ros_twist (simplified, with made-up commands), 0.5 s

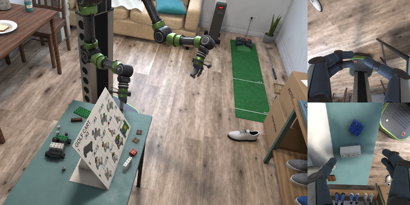R 454 -322 62, 0 1 -100, -60 80 1, 110, tips 0 -64 145, 12 63 147, -12 63 147. L 656 151 161, 0 0 -100, 5 -100 0, 20, tips 0 19 129, 12 -18 131, -12 -18 131. Base. Camera 1263 -1220 1142, -42 64 -64, 78 62 10

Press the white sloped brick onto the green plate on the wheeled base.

right_twist: {linear: {x: 0.001, y: -0.003, z: -0.011}, angular: {x: 0.00, y: 0.00, z: 0.00}}
right_gripper: {position: 0.109}
right_thumb: {thumb_x: 0.000, thumb_y: 0.000, thumb_z: 0.000}
right_index: {index_x: 0.000, index_y: 0.000, index_z: 0.000}
right_middle: {middle_x: 0.000, middle_y: 0.000, middle_z: 0.000}
left_twist: {linear: {x: 0.000, y: -0.001, z: 0.000}, angular: {x: 0.00, y: 0.00, z: 0.00}}
left_gripper: {position: 0.021}
left_thumb: {thumb_x: 0.000, thumb_y: 0.000, thumb_z: 0.000}
left_index: {index_x: 0.000, index_y: 0.000, index_z: 0.000}
left_middle: {middle_x: 0.000, middle_y: 0.000, middle_z: 0.000}
cmd_vel: {linear: {x: 0.000, y: 0.000}, angular: {z: 0.000}}
